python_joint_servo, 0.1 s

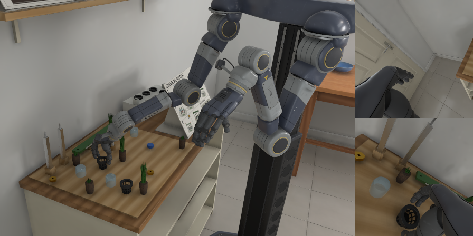R joints 17 29 -20 46 -29 -66 86, 546 -365 53, 0 0 -100, 28 -96 0, 58, tips 15 10 125, 24 84 126, 7 83 126, -10 40 66, -22 39 59. L joints -13 26 1 126 -8 -115 6, 428 146 384, 0 0 -100, -100 0 0, 96, tips 15 12 123, 21 -106 124, 4 -106 125, -13 -107 122, -28 -104 102. Torso joints 835. Base. Camera 1003 730 835, -54 -71 -45, -81 59 5
right.servo_j([0.292, 0.510, -0.351, 0.804, -0.501, -1.156, 1.493])
right.gripper.move(0.058)
right.move_thumb(0.015, 0.010, 0.125)
right.move_index(0.024, 0.084, 0.126)
right.move_middle(0.007, 0.083, 0.126)
right.move_ring(-0.010, 0.040, 0.066)
right.move_little(-0.022, 0.039, 0.059)
left.servo_j([-0.229, 0.459, 0.024, 2.198, -0.147, -2.015, 0.096])
left.gripper.move(0.096)
left.move_thumb(0.015, 0.012, 0.123)
left.move_index(0.021, -0.106, 0.124)
left.move_middle(0.004, -0.106, 0.125)
left.move_ring(-0.013, -0.107, 0.122)
left.move_little(-0.028, -0.104, 0.102)
torso.move(0.835)
base.move(0.000, 0.000, 0.000)

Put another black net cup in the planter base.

right.gripper.move(0.049)
right.move_thumb(0.015, 0.015, 0.125)
right.move_index(0.024, 0.079, 0.126)
right.move_middle(0.007, 0.078, 0.126)
right.move_little(-0.021, 0.039, 0.059)
